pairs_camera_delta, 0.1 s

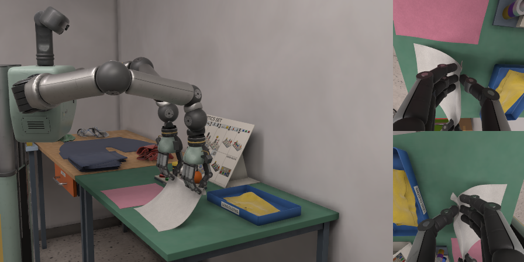R 7 190 1526, 4 98 19, -86 13 -49, 0, tips 0 -9 144, 23 11 146, 0 8 146, -23 11 147. L -90 161 1686, 6 98 17, 86 -13 49, 0, tips 0 10 145, 23 -11 147, 0 -7 145, -23 -11 147. Base. Camera 566, 0 -99 -17

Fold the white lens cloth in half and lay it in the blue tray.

R: position x=+0 y=-24 z=-7 rotation rx=+0.4 ry=-0.1 rz=-1.0 thumb thumb_x=+0 thumb_y=+5 thumb_z=-2 index index_x=+0 index_y=+0 index_z=+0 middle middle_x=+0 middle_y=-9 middle_z=-4 ring ring_x=+0 ring_y=+0 ring_z=+0 | L: position x=+0 y=-25 z=-5 rotation rx=-0.2 ry=+0.2 rz=-1.4 thumb thumb_x=+0 thumb_y=-6 thumb_z=-2 index index_x=+0 index_y=+0 index_z=-1 middle middle_x=+0 middle_y=+9 middle_z=-4 ring ring_x=+0 ring_y=+0 ring_z=+0 | base forward=+0 left=+0 turn_left=+0.0
